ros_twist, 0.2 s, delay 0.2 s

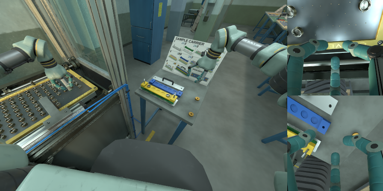R 641 -246 160, 6 13 -99, -48 -86 -14, 48, tips 0 -47 147, 21 12 146, -21 13 146. L 480 544 125, -1 -2 -100, 100 -5 -1, 31, tips 0 24 146, 21 -11 146, -20 -11 146. Base. Head 8 47. Camera 105 13 532, 67 9 -73, 14 -99 0

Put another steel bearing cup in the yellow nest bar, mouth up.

right_twist: {linear: {x: 0.000, y: 0.000, z: 0.000}, angular: {x: 0.00, y: 0.00, z: 0.00}}
right_gripper: {position: 0.048}
right_thumb: {thumb_x: 0.000, thumb_y: 0.000, thumb_z: 0.000}
right_index: {index_x: 0.000, index_y: 0.000, index_z: 0.000}
right_middle: {middle_x: 0.000, middle_y: 0.000, middle_z: 0.000}
left_twist: {linear: {x: -0.014, y: 0.188, z: -0.058}, angular: {x: -0.04, y: 0.00, z: 0.09}}
left_gripper: {position: 0.031}
left_thumb: {thumb_x: 0.000, thumb_y: 0.000, thumb_z: 0.000}
left_index: {index_x: 0.000, index_y: 0.000, index_z: 0.000}
left_middle: {middle_x: 0.000, middle_y: 0.000, middle_z: 0.000}
cmd_vel: {linear: {x: 0.000, y: 0.000}, angular: {z: 0.00}}
head: {pan: 0.00, tilt: 0.00}
